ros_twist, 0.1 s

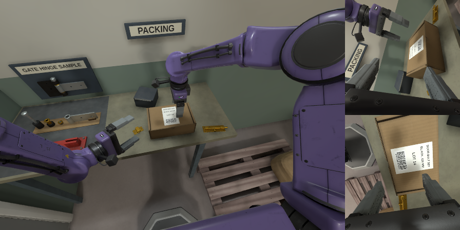R 540 -118 175, 1 1 -100, 100 -1 1, 80. L 452 81 182, 61 -77 -17, -26 0 -97, 94. Base. Camera 124 -15 630, 63 -12 -76, -19 -98 0

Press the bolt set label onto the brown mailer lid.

right_twist: {linear: {x: 0.000, y: -0.008, z: 0.017}, angular: {x: -0.03, y: 0.00, z: 0.00}}
right_gripper: {position: 0.094}
left_twist: {linear: {x: 0.000, y: 0.000, z: 0.000}, angular: {x: 0.00, y: 0.00, z: 0.00}}
left_gripper: {position: 0.094}
cmd_vel: {linear: {x: 0.000, y: 0.000}, angular: {z: 0.00}}
